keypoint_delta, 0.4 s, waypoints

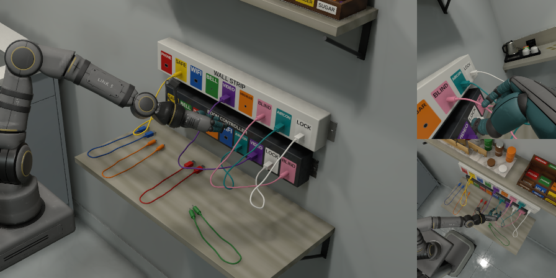R 61 853 1373, 67 40 63, 67 5 -74, 13, tips 13 22 104, 13 57 105, 5 37 62. Base. Camera 1139, 2 55 83, 100 -3 0

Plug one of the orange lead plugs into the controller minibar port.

R395551570489527491485525499t499500501i499500500m500500500 B500500500
